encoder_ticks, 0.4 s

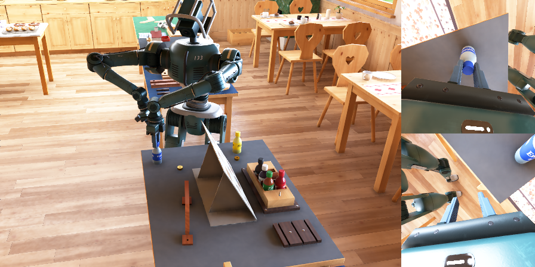R joints 93 56 -126 137 -112 45 -6, 279 -128 937, 0 37 -93, 100 1 0, 45. L joints 95 2 -114 80 -80 67 -14, 452 -41 958, 1 0 -100, -100 -1 -1, 24. Torso joints 483. Base. Camera 1947 680 1904, -84 -28 -47, -32 95 1
3109,2681,616,3601,778,2555,1975,45,3134,2072,746,2963,1133,2810,1884,24,483,0,0,2048

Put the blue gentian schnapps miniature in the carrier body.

3110,2685,616,3601,782,2559,1968,45,3137,2074,748,2965,1135,2812,1885,0,483,0,0,2048
